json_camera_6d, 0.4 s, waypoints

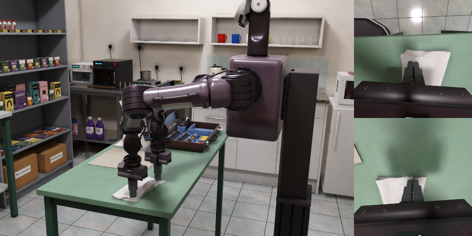R -85 261 1612, -2 97 23, 90 12 -41, 2. L -175 302 1446, -1 97 23, -90 -11 41, 2. Base. Camera 650, 2 -97 -23
{"right": {"position": [-0.085, 0.261, 1.612], "rotation": [0.426, -0.202, 0.882, 0.905, 0.118, -0.410], "gripper": 0.002}, "left": {"position": [-0.175, 0.302, 1.446], "rotation": [-0.428, 0.203, -0.881, -0.904, -0.111, 0.414], "gripper": 0.002}, "base": [0.000, 0.000, 0.000]}

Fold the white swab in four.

{"right": {"position": [-0.084, 0.260, 1.611], "rotation": [0.426, -0.201, 0.882, 0.905, 0.115, -0.410], "gripper": 0.002}, "left": {"position": [-0.175, 0.299, 1.445], "rotation": [-0.428, 0.203, -0.881, -0.903, -0.112, 0.414], "gripper": 0.000}, "base": [0.000, 0.000, 0.000]}
